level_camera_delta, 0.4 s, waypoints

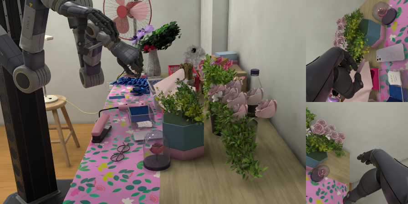R -163 172 999, 25 94 -23, 93 -30 -22, 96, tips 15 -12 123, 21 106 124, 4 106 125, -13 107 122, -28 104 102. L -74 342 1256, 35 90 25, -67 5 74, 0, tips 18 -35 106, 19 -55 107, 6 -45 63, -10 -43 56, -22 -42 51. Camera 547, -1 33 94, 100 4 0

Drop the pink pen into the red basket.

R500500500500501501500 L540497594501482494499t501494497i501506497m500500500r500500500l500500500
